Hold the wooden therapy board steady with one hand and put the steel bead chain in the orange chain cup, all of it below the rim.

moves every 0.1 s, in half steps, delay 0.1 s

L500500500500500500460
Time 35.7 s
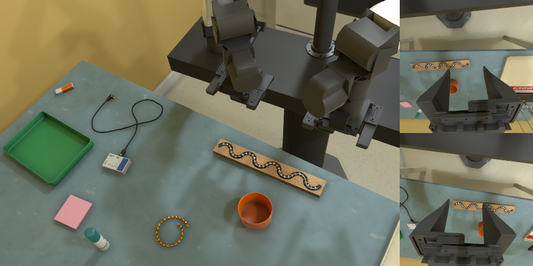C553 R509674400499600499586501450075 L556669365501600499585499447075

R497498497496496499500 L493502498500504500460
R492496494491488497500 L484506495500508500460
R486496490485476494500 L472512492501514502472
R480500483481462494500 L458516488499520503500
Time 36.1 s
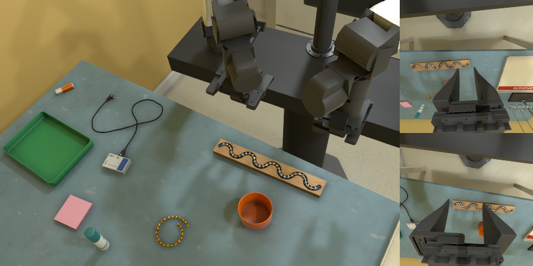C553 R509674400499600498588500452075 L556669365501600499584498446022

R472502478476452491500 L444520485499524504500
R465502469472444490500 L436522483498528507500
R461506464472440490500 L433524482498528507500
R460508462470438493500 L431526483498528507500
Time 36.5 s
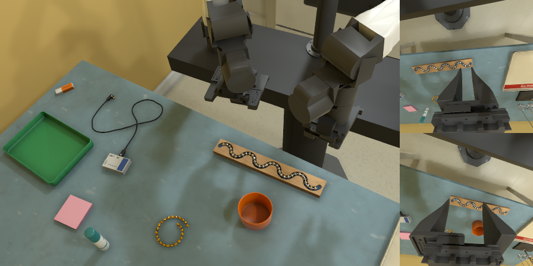C553 R505675398502600492594496466075 L551672364502600499580498440022

R460512461470436493500 L432528484500528506500
R460514461470436493500 L432530486500528506500
R460514461470434493500 L435532488500528506500
R462514460470434493500 L437536489500528506500
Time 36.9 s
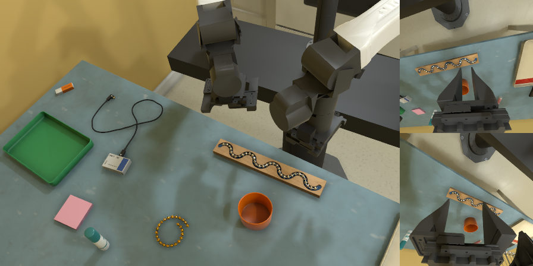C553 R499679395507599485599492491075 L544676362501600499573499432022

R464518461470434493500 L437538489502530506500
R467522463470434493500 L437540489502530506500
R467530464472434492500 L439544488502530508500
R468536466472434492500 L442546490502530508500
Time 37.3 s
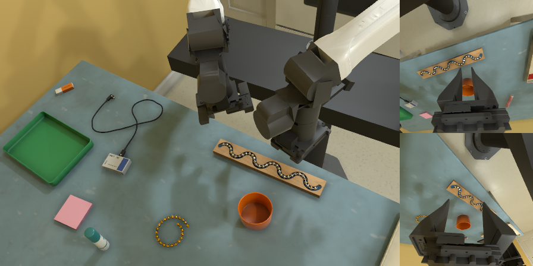C553 R494683391514597479598490517075 L538680361501600500565499424022

R470546468474434492500 L447550492502530508500
R474558471478434490500 L449554492500530506500
R479566473480434492500 L454558494502528506500
R482570477480434492500 L463564497501528504500
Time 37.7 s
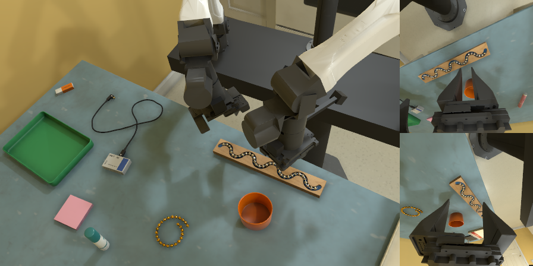C553 R489688387524594474589490545075 L533688360501600500555500417022

R486572482480434492500 L470568499503528503500
R489566485478434490500 L480570502504530501500
R493558485475436489500 L487570504504530501500
R498550486473438490500 L494568508506528498500
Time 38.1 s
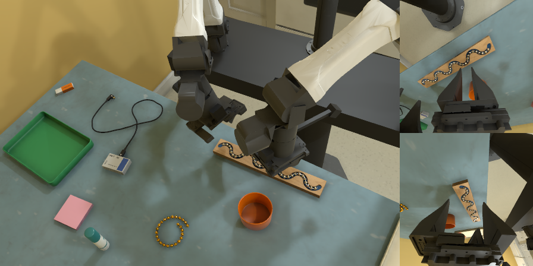C553 R487696386532592475576491565075 L529694359500600500547500412022

R500544487476444491500 L499560509506526498500
R503536491480450492500 L496548508504522499500
R504528492485462492500 L496536508504518501500
R503522495490472495500 L496530508
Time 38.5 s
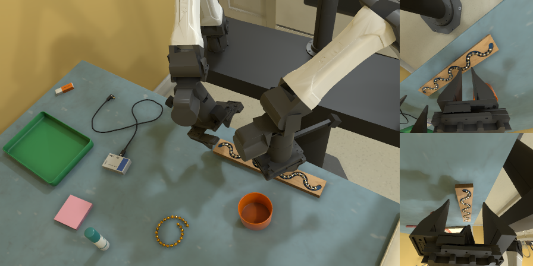C553 R486700385540588475559496581075 L529699359501600501539500408022

L499526509504512499500
R503516501496488495500
R503516503499492496500
R501518504 L504524511505506496500
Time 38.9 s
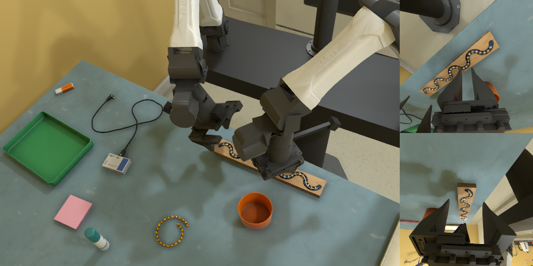C553 R486700384542587475552500585075 L529700358499600500536500407022

hold
R502524506501496497500 L506526506503506495500
R504534505501496502500 L509532501502506493500
R506546506499496503500 L512540498499508492500
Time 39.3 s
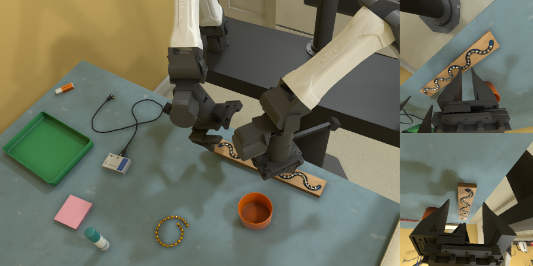C553 R486701384543587474551500586075 L528700358499600500536500407022

R506558506497496505500 L513548496501508489500
R504560505 L514550498501508489500
R502554499496496506500 L510546497501508489500
R501542496 L508538498499508492500
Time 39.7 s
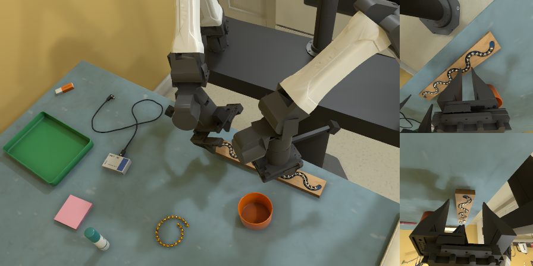C553 R487707385542587474551501586075 L529704358502600500534500406022

R502530493 L503530497
hold
hold
hold
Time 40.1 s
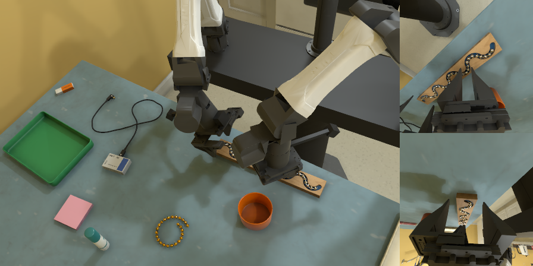C553 R487708384542586472550504586075 L529705358503600501533500405022

hold
R502520508503498503483
R502524508 L503522497497506497500
R504526507503500503500 L505530496498508494500
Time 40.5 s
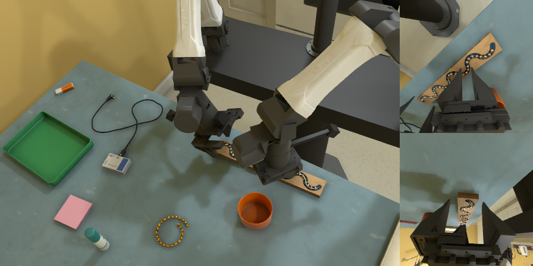C553 R487708383542586471550504586061 L529705358503600501533500405022

R505530509 L509536495
R507534508503502503500 L513544496498508492500
R505532509 L516544499499508490500
R505530509 L517540501
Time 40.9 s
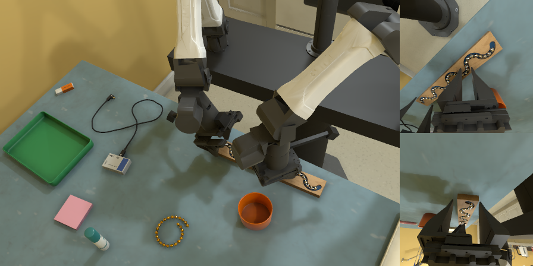C553 R487710384541586471550505586058 L529707358503600500531499405022

R503524510
hold
hold
hold
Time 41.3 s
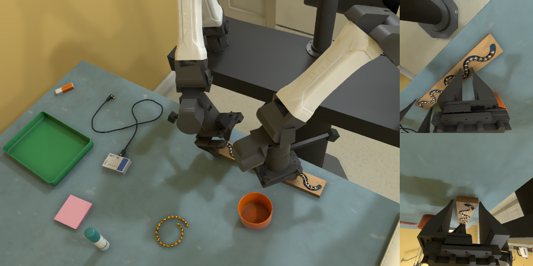C553 R487711384541586471550505586058 L530709358504600500530499405022

R503518510504502501497 L511524501498504494497
hold
R503518510504502501497 L511524501498504494497
hold
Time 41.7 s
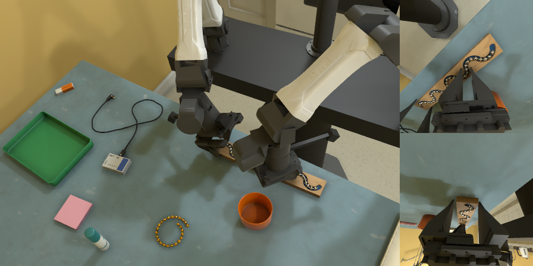C553 R487711384541586470550506586052 L530709358504600500530499405016

R503516510504502501497 L511524501498504494497
hold
R502516508504502501497 L511524501498504494497
hold
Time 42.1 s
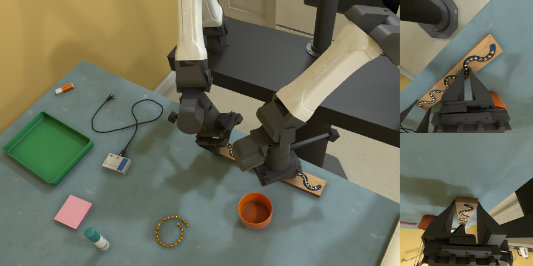C553 R487711384541586471551505586046 L530709358504600500530499405010

R502516506504502501497 L511524501498504494497
hold
R502516506503502501497
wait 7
R501514504 L499490496496504501500
R501512504 L491456492494504508500
R501510502 L496432495496504514500
R500508500501500502500 L502408499497502522500
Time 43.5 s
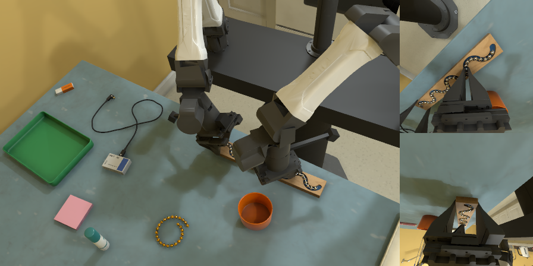C553 R487711384541586471551505586045 L530708358504600500530499405007

R499504498500500500500 L500372500492502534500
R499504496 L501346502489502544500
R499502496 L501332508486502549500
L496328514487500551500
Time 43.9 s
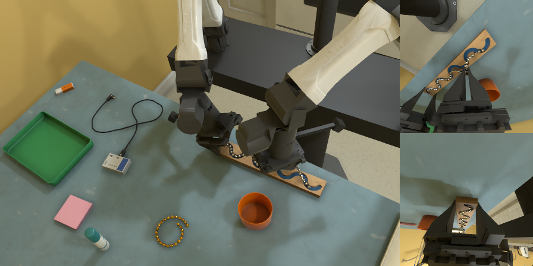C553 R487711384541586471551505586045 L529696357493600496530499405007

L488330521488500552500
L476334531489500550500
L461340540489500550500
L440340547488500552500
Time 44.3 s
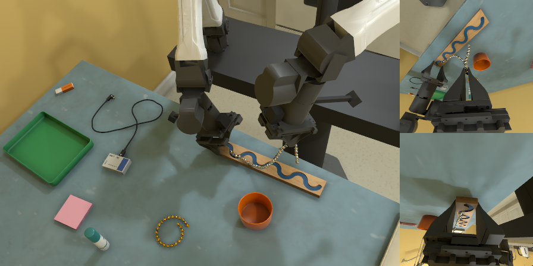C553 R487711384541586471551505586045 L528672358468594488530498405007

L425336548485500557500
L425334539483498563500
L434334515481498565500
L439340488479498564500
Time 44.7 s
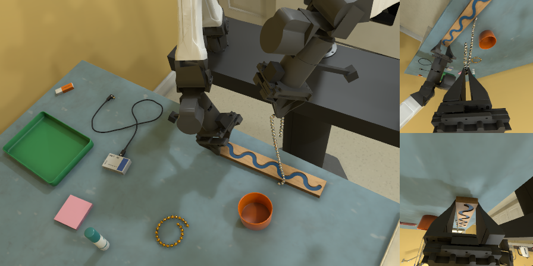C553 R487711384541586471551505586045 L519652365447583484528500404007

L442364458481498557500
L443392435483498545500
L450414411
L459428394490500527500
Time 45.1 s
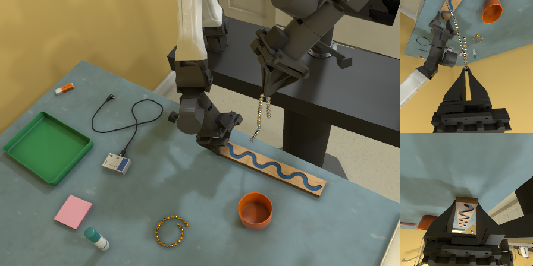C553 R487711384541586471551505586045 L514639364433571480529500404007

L458440385
L459456387
L461468399
L467478412
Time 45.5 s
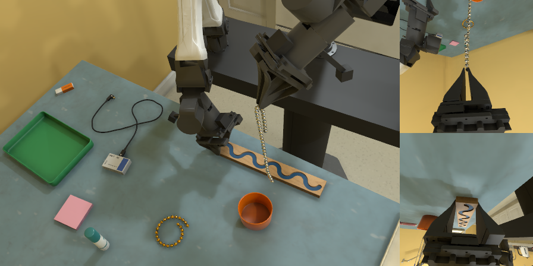C553 R487711384541586471551505586045 L510630348427563474533499406007

L476488432
L484496451
L490500470
L494502483
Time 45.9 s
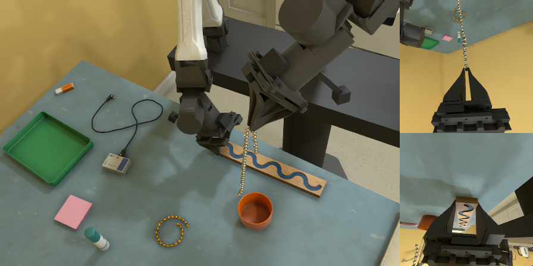C553 R487711384541586471551505586045 L505627334426561474532499405007

hold
hold
hold
hold
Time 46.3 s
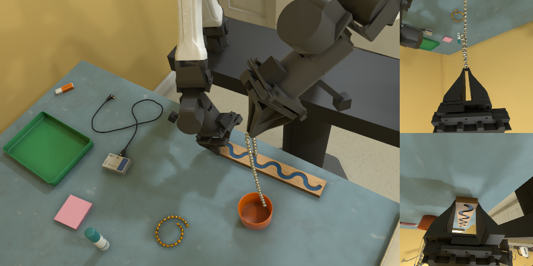C553 R487711384541586471551505586045 L505628333426563476531499405007

hold
hold
hold
hold
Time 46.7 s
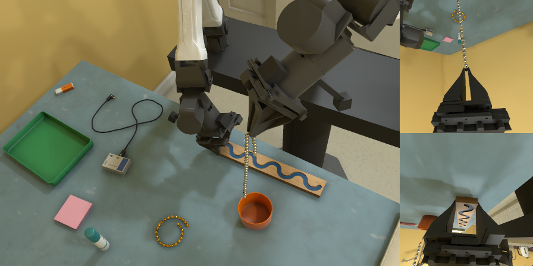C553 R487711384541586471551505586045 L505628333426563476530499405007

hold
hold
hold
hold
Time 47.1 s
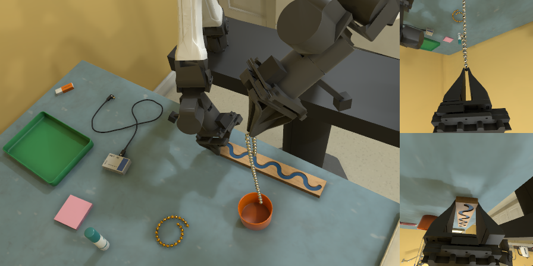C553 R487711384541586471551505586045 L505628333426563476530499405007

L496506495
L499516496499502498500
L500528500496502495500
L502546499497500490500
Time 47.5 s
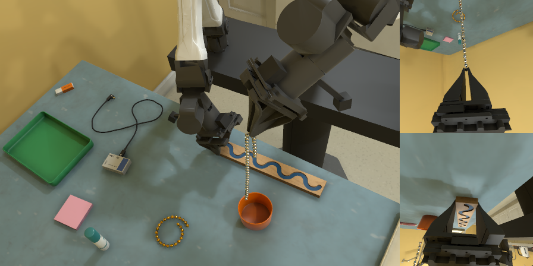C553 R487711384541586471551505586045 L505628333426563476530499405007

L499580498498500486500
L496608493498500482500
L493630492499500479500
L489642491501502477500
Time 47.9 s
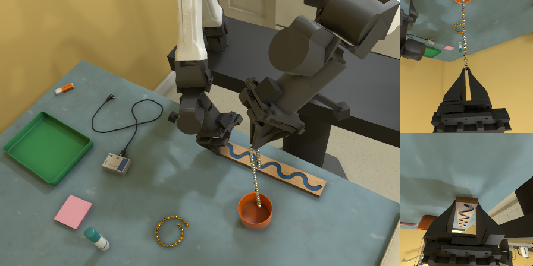C553 R487711384541586471551505586045 L506640334432570478530500405007

L484644490501502477500
L482652489501502477500
L484660490502502474500
L490660495502502474500
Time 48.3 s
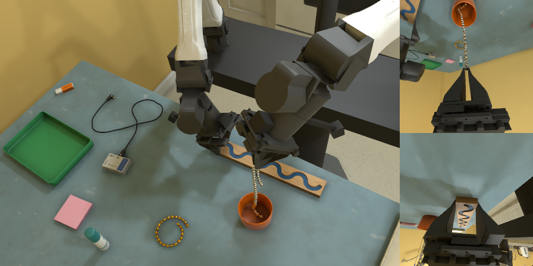C553 R487711384541586471551505586045 L507658334440578481530500405007

L494654496502502474500
L494648494501502477500
L491640492501502479500
L489634491499502479500
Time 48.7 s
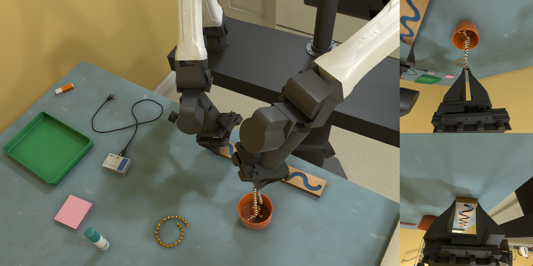C553 R487711384541586471551505586045 L507681334452587485530500405007

L484618489499502484500
L481602487498502486500
L482584489496502489500
L484566489495502491500
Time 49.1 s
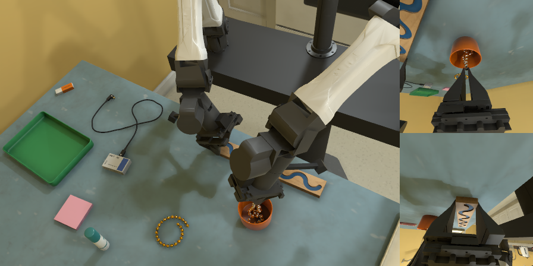C553 R487711384541586471551505586045 L506696334459590487530500405007

L481546487494504496500
L479530488
L479516488494504502500
hold
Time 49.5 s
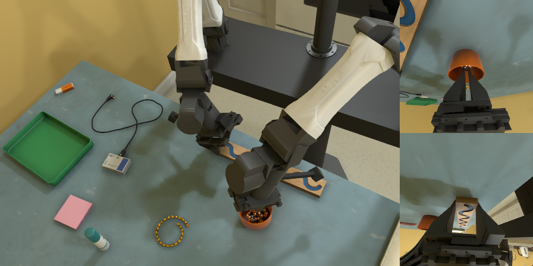C553 R487711384541586471551505586045 L506704334464593488530499405007

hold
L484508490
R499502498500500500530 L486508490494502500515
hold
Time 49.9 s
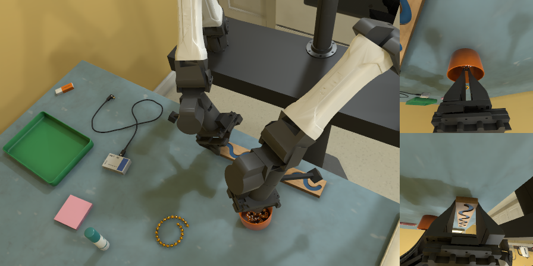C553 R487711384541586471551505586045 L505705333464592488530499405007

hold
R501504502
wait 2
R501500502 L487506494
R501480496498500501500 L490486495
R501458489494500502500 L492460496
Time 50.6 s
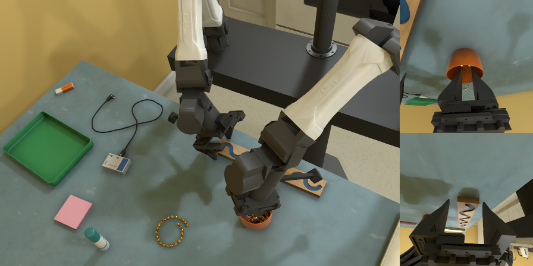C553 R487711383541586470551506586075 L505704333464592487530498405022

R500434487 L493422498495504504500
R500408487 L498382501493504504500
R499378485 L508346506
R499362490492500501500 L523316513
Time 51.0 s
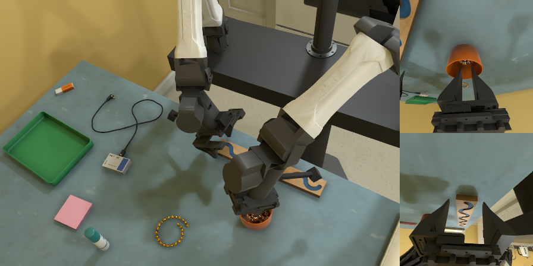C553 R487708384541586471551505586075 L505701333464592487530498405022

R500364500 L547316527495502504500
R504378511 L572344540497502499500
R504404520 L580388545
R505428522 L574432541
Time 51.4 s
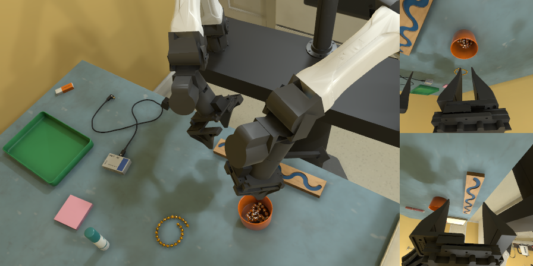C553 R487690380540585465551511585075 L508680334461591485530497405022

R505452522 L559474533504502488500
hold
L528504514
hold
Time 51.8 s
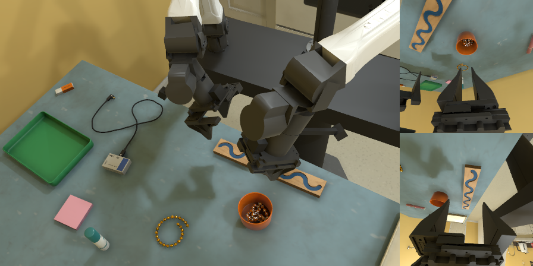C553 R487684382541585468551508586075 L515672338462591486530498405022

hold
hold
hold
hold
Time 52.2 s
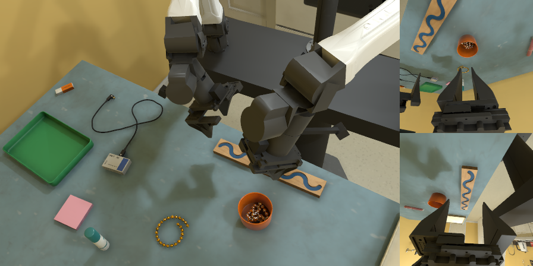C553 R487684384541586470551506586075 L516672339463592486530498405022

hold
hold
hold
hold
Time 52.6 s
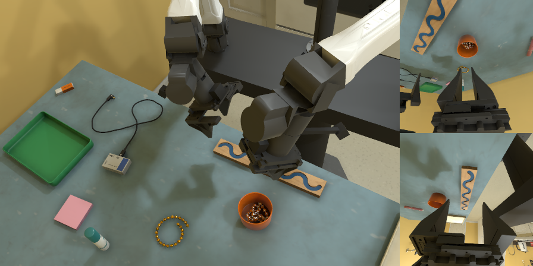C553 R487684384541586470551506586075 L516672339463592486530498405022

hold
